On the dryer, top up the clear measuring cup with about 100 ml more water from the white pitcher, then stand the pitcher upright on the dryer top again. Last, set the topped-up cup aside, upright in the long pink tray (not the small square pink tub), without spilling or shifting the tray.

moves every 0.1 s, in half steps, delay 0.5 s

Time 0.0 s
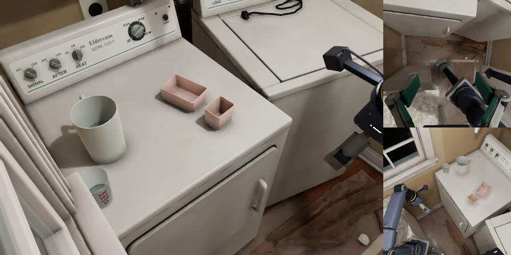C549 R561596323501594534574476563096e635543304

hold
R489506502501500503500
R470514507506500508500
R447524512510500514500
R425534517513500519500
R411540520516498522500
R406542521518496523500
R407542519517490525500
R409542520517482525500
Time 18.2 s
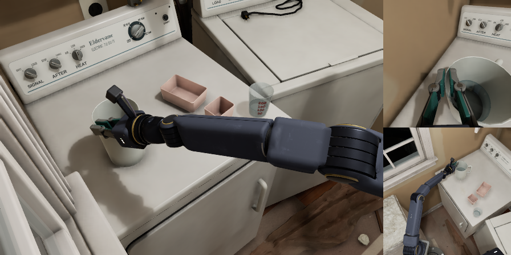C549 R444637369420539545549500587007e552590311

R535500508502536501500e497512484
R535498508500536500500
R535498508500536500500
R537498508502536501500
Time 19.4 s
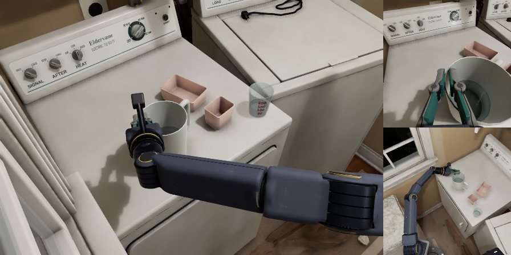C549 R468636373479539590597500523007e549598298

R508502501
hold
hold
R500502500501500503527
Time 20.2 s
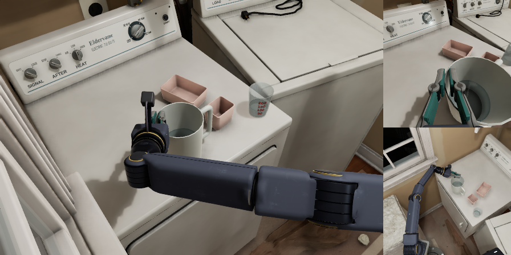C549 R476636375502539592600499498007e547604303

R500500500
hold
hold
R500496500
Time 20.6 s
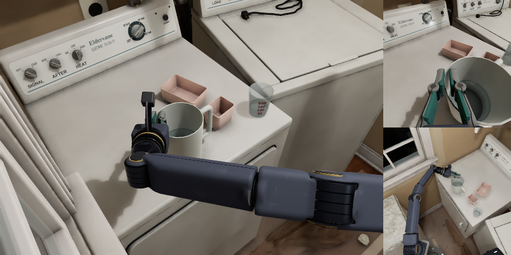C549 R477637375502539592600500498011e547604302

R499478496
R499456489
R503450491500492500500
R510458497498482499500
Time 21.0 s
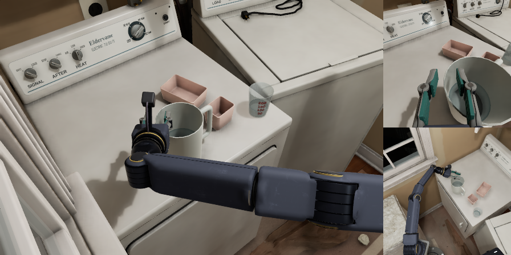C549 R477637375502539592600500498034e547604302

R513472505496474501500
R516486508494468500500
R520494511494464498500
R520498511494462498500
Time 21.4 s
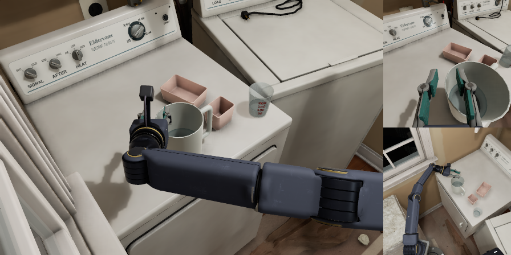C549 R476630374501539592600500499034e547602302

R520500511494464498500
R518500508492464497500
R520500511492464497500
R520502511494464498500
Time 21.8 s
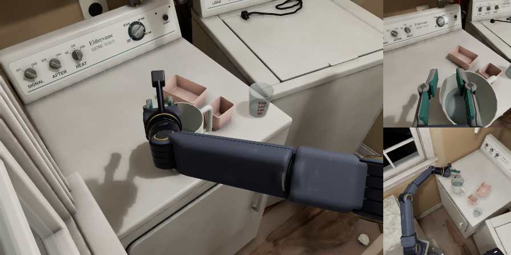C549 R480625375482542589598500520034e555585295

R520502511495464496500
R518500508495464496500
R520500511495464496500
R520502511495464496500
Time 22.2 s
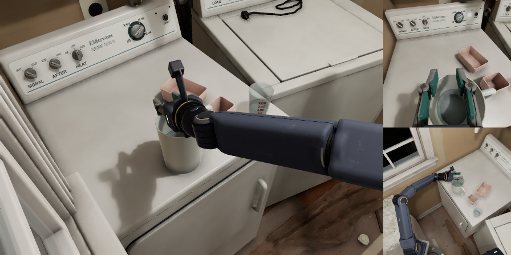C549 R484625377459547578588500547034e564572293

R520502511498464495500e536468563
R520500511498464495500e539472566
R520498511495464496500e532480560
R520502509496464494500
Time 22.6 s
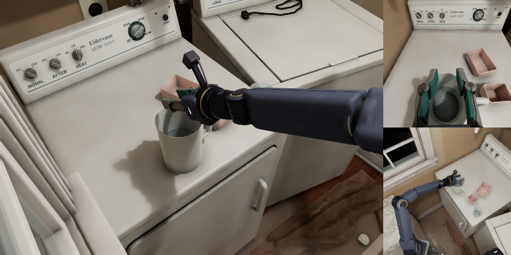C549 R488625379440550562572500569034e570565297

R520502509498462495500
R520502509498462495500
R520502509498464493500
R520502511498464493518
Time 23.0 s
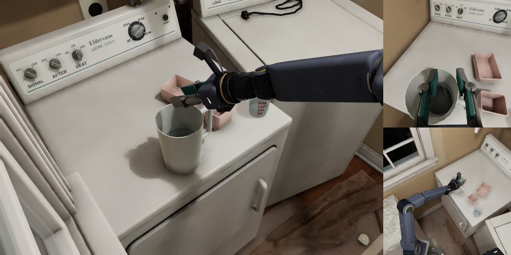C549 R492625382427554543550500586034e578558309

R521504512498464495500
R522504510499464496500
R522504510500464494500
R521504512500464494500
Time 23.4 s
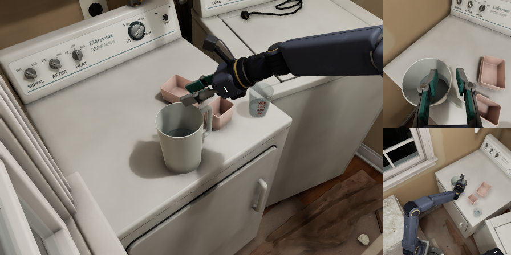C549 R497626384421558520524500597034e581557319

R521506512500464494500
R520506509502464494500
R520508509501464496500
R520508511501464496500
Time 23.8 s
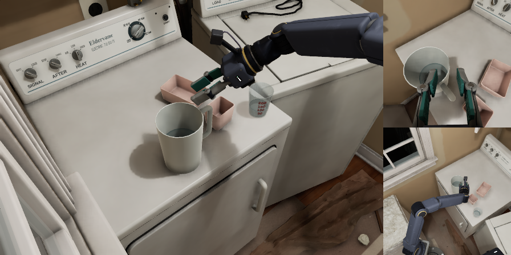C549 R502626386421561497496500600038e580560327

R520510511502464494500
R518512508502464494500
R513516505503468497500
R508518501503474497500
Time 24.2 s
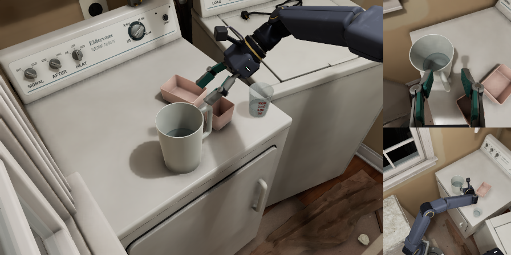C549 R507627388428565477469500595052e578566336

R503512499501486498500
hold
hold
R500500500500500500500
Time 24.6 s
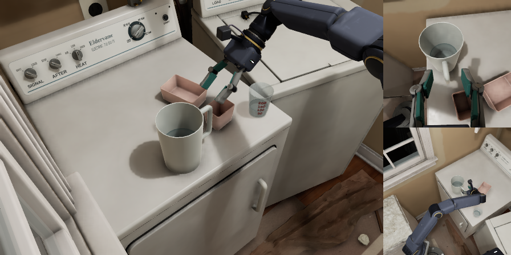C549 R511630390440569460444500583052e576574346

R498502499
R491514495
R483528488
R478538484
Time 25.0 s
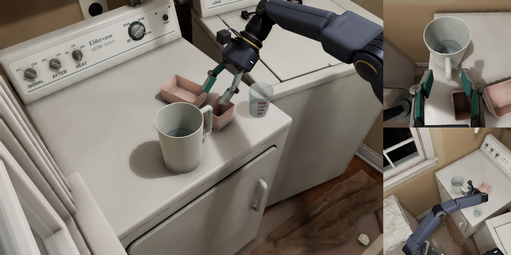C549 R512632390444569455437500578052e575578350

R476542483500500500488
R477542481
R480536485
R485526489
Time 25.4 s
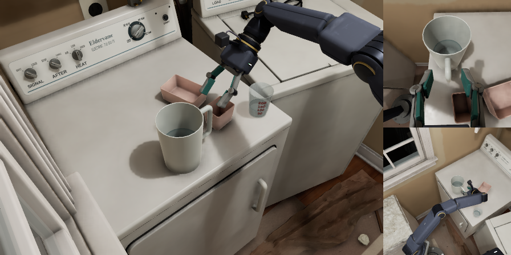C549 R510634389444569455437500578052e575579350

R490518492
R495510496
R498504499
hold
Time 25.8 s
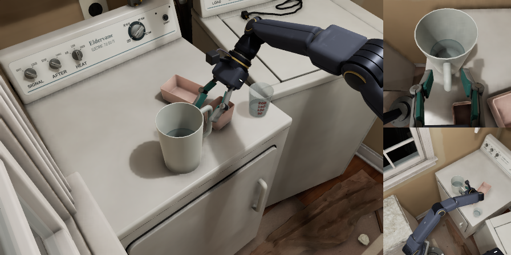C549 R505643386444569454437500578052e571582349

R500500500500500500460
hold
hold
hold
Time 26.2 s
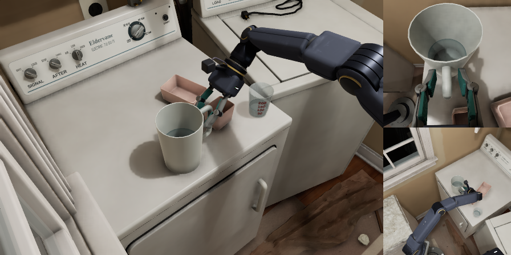C549 R503647384444569454437500578040e570584348

hold
hold
hold
hold
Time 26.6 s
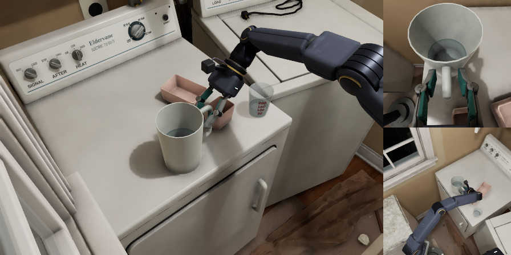C549 R503647384444569454437500578040e570584348

hold
hold
hold
hold
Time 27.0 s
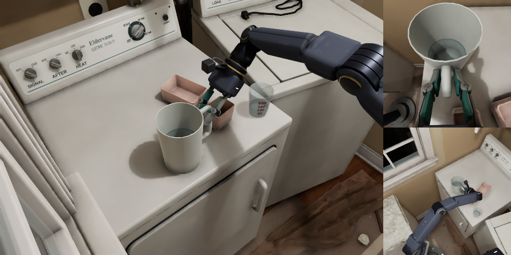C549 R503646384444569455437500578020e570584348

hold
R501494498
R501486498
R503474497
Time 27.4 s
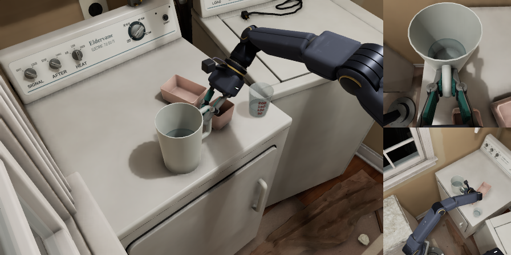C549 R503646384444569455437500578012e570584348

R503466497
R504466499
R504470499
R502482501
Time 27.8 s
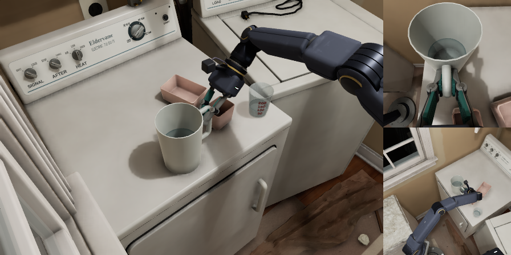C549 R504646384445570455437500578012e570583348

hold
hold
R500496500496500505500
hold
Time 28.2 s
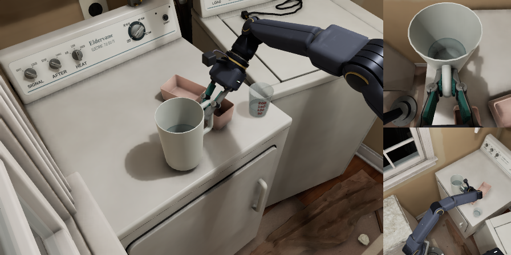C549 R504640384445571455437500578012e571580347

hold
R510490495501508498500
R518484489504518495500
R527478484504526493500
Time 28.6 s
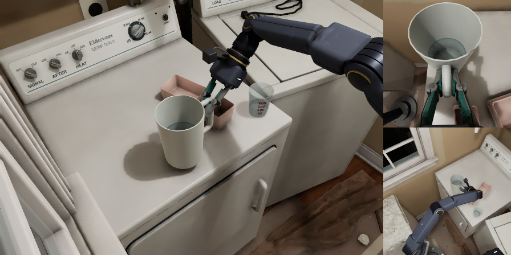C549 R504639384445570455437500578012e571580346

R534476482503530491500
R537472483504530489500
R537472483504530489500
R537474485502532488500
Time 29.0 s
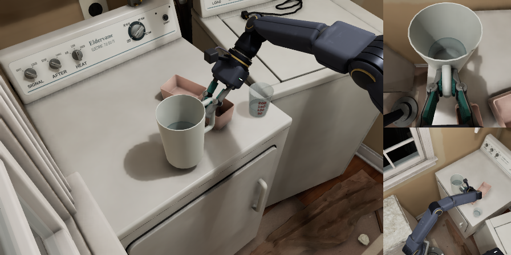C549 R506638383444571458441500581012e572578345

R538476488502532488500
R539478492503532486500
R538480494500532487500
R537480496498532487500e518482460
